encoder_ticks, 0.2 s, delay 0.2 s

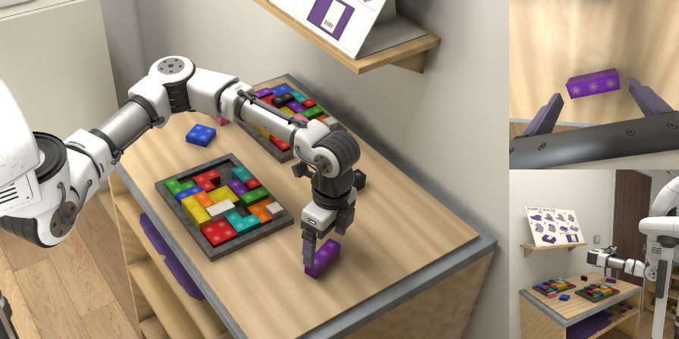R joints -30 96 89 105 -97 -90 -3, 696 -189 70, 0 0 -100, 95 31 0, 97. Torso joints 630. Base. Camera 148 -792 953, 41 64 -65, 84 -54 0
1707,3146,3058,3238,948,1027,2017,97,630,0,0,2048

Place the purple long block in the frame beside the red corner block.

1701,3137,3066,3249,963,1038,2012,97,630,0,0,2048
